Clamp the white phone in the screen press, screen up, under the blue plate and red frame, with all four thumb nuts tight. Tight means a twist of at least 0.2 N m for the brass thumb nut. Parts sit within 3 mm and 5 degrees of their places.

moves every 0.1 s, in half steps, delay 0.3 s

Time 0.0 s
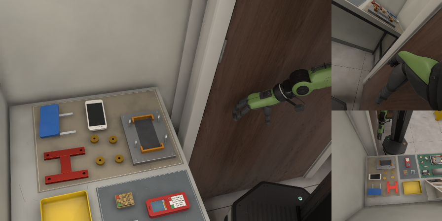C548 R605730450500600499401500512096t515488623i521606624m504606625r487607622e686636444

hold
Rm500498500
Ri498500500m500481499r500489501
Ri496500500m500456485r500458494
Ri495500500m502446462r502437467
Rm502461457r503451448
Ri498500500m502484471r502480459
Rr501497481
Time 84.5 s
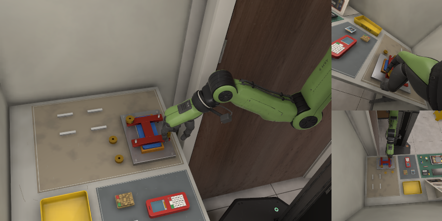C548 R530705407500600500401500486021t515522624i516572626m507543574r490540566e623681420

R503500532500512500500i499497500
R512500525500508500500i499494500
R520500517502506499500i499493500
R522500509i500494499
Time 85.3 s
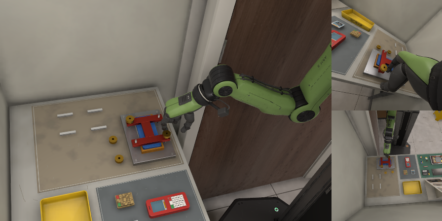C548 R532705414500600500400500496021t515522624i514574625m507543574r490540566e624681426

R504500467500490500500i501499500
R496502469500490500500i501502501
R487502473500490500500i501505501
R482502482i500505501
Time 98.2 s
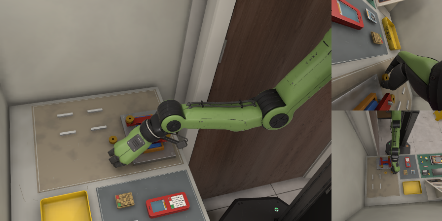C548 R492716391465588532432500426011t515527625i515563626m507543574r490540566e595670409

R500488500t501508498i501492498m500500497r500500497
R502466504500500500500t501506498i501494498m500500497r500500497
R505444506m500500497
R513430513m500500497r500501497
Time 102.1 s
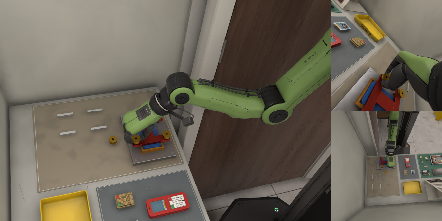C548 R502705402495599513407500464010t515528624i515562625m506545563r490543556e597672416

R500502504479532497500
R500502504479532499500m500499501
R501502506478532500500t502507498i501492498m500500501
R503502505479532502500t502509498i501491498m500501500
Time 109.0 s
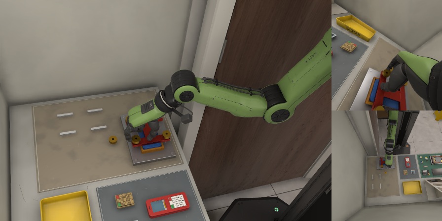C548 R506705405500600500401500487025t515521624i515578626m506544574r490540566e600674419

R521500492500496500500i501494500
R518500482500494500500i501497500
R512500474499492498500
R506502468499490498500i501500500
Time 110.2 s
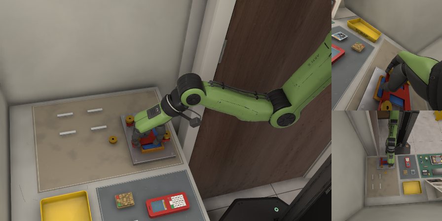C548 R510705400500600500402500481022t515521624i516572625m506544574r490540566e603675415

R494500532500510500500
R502500535500510500500i498497499
R512502530500508500500
R519502520500506500500i499493499
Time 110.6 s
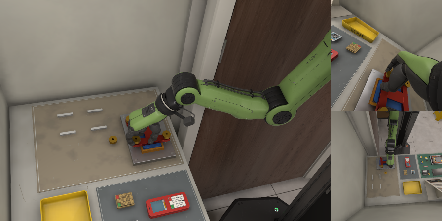C548 R506705401500600500401500484023t515521624i516575626m506544574r490540566e600674417

R523500511i501492500
R523500502
R521500492500496500500i501493500
R518502482502492499500
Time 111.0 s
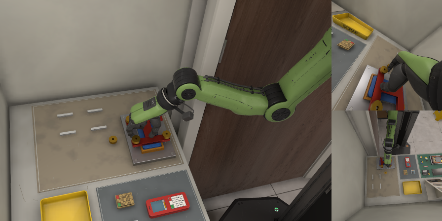C548 R508705407499600500400499490024t515521624i514575625m506544574r490540566e603676421

R512500474500490500500
R506500468499490498500i501500500
R497502468499490498500i500504500
R490502471500490500500i500506500
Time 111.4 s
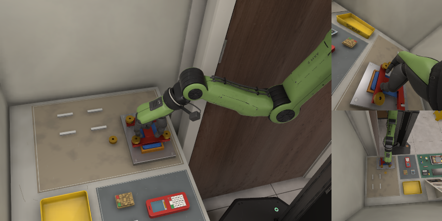C548 R512705407499600500401499488020t515521624i514569625m506544574r490540566e606677420

R484502481500494500500i500507500
R480500492i500506500
R479498499i500505501
R480500505500504500500
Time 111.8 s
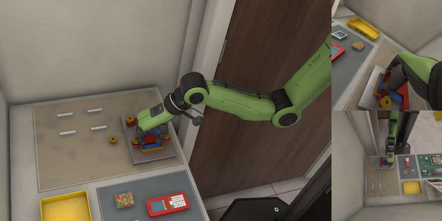C548 R512705400500600500402500481020t515521624i515569625m506544574r490540566e604676416

R483500515500506500500
R489500523500508500500i499501500
R495500521
Ri498498500
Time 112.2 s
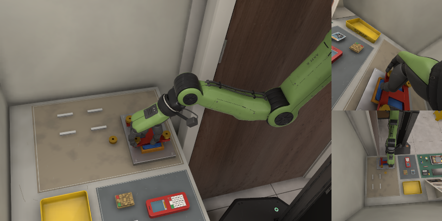C548 R508705400500600500402500481022t515521624i516573625m506544574r490540566e601675416

Ri498495500
hold
Ri499493499
R503502505500502500500i500492499
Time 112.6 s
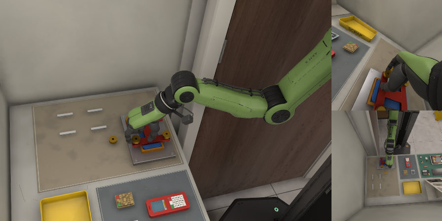C548 R506705403500600500401500485025t515521624i515578626m506544574r490540566e600674417

R504502516500504500500i500491499
R505502524500508500500i501490499
R512500525499508498500
R519500520i501489498
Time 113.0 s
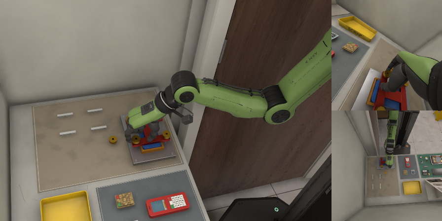C548 R506705403499600500401499485024t515521624i514577626m506544574r490540566e600674418

R525502510502502499500i501490498
R526502503i502491498
R524500490500498500500
R520500481500494500500i501496500
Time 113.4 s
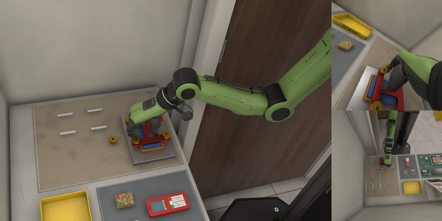C548 R507705407500600500401500490023t515521624i514574626m506544574r490540566e602675420

R514500475500492500500i500500501
R506502472501490497500i500503501
R498502470501490497500i500504501
R491500473500492500500i500505501
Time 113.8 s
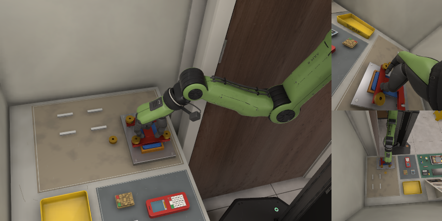C548 R512705406499600500401499488018t515521624i516565624m506544574r490540566e606677420

R485500483500494500500i500506501
R482500491i499504500
R479500499500500500500i499503500
R479500506500504500500
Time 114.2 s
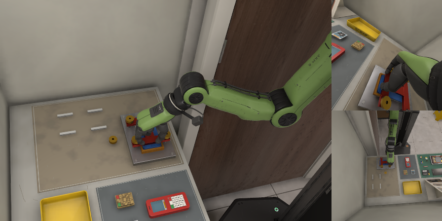C548 R512705401500600500402500482020t515521624i516568625m506544574r490540566e605676416

R484500517500506500500i499503500
R490500525500508500500
R494500532501510502500
R500500536500512500500
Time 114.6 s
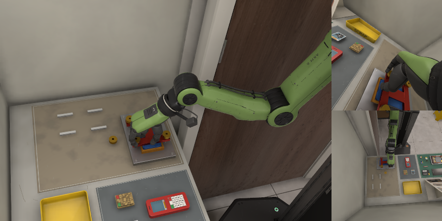C548 R508705400500600500402500481021t515521624i516571625m506544574r490540566e601674416

R511502530500510500500i499495500
R520502522i499493500
R523500511i500493500
R523500502i501494499
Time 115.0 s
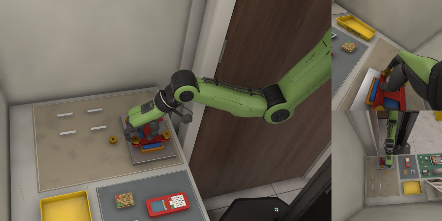C548 R506705405500600500401500487025t515521624i515578625m506544574r490540566e600674419

R521500492500498500500i501494499
R518500482500494500500i501497500
R512500474500492500500
R506500468500490500500
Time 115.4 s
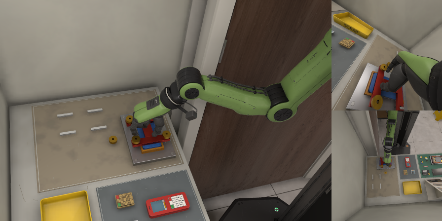C548 R510705408500600500401500490022t515521624i514572625m506544574r490540566e605676420

R497502468500490500500i501503500
R490502471501490497500i500505501
R484502481i500506501
R479500490500498500500
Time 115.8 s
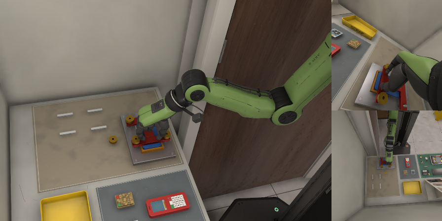C548 R513705404499600500401499485019t515521624i515567625m506544574r490540566e606677418

R479500499i499504500
R480498505500504500500
R483498515500506500500
R487498524501508502500
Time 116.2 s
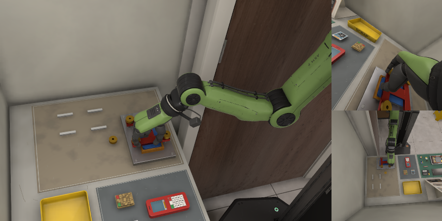C548 R509706400500600500402500481022t515521624i516572626m506544574r490540566e602675415

R494500532501510502500
R500500536500510500500
R511500530500508500500i499495499
R519500520500506500500i500493499
